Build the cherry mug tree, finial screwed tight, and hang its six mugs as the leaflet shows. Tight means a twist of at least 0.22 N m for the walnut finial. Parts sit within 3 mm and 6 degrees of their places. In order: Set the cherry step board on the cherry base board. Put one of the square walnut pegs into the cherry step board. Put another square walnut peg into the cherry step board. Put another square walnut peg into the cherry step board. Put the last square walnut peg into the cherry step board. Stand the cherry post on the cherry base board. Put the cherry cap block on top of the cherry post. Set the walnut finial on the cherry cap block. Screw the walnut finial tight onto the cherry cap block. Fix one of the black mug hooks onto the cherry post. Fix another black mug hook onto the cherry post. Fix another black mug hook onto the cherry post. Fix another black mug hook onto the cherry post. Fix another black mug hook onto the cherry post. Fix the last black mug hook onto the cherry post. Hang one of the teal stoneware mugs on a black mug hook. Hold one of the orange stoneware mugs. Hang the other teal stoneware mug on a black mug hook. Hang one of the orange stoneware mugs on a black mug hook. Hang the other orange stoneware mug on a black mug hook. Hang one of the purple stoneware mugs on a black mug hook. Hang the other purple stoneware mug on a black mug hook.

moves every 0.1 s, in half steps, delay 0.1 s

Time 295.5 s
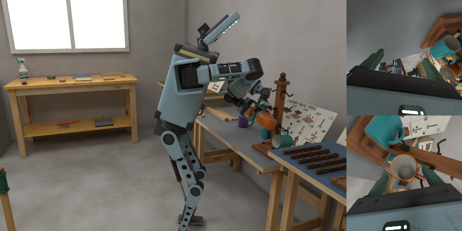C517 R632623633573546450559421513090e607549602 L654653705468585457529466410104e614576768

R494432469e494440463 L522504622575462480500
R490430447e486416456 L522502622572460475500
R484452419e481420445 L522498622568458470500
R477484394e484450424 L523498624565456465500
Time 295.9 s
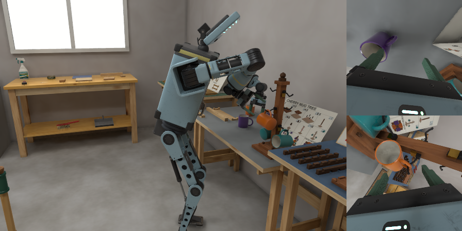C517 R630610622573546450559421513090e604534592 L658653732491600502554506416104e609567775

R475512386e488482419 L525496623564456459500
R476534388e493502424 L522494622563458455500
R477550394e496526427 L523490624558460449500
R477560405e498542430 L522488622554464446500
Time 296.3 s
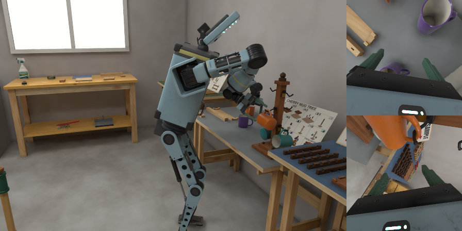C517 R625617597573546450559421513090e602534575 L664652759516587547582514445104e606566779

R482554424e498540448 L520488621545470450500
R488542446e498528463 L520488621536478459500
R493524475501502502500 L515494621520488477500
R497508495 L514496619507496492500
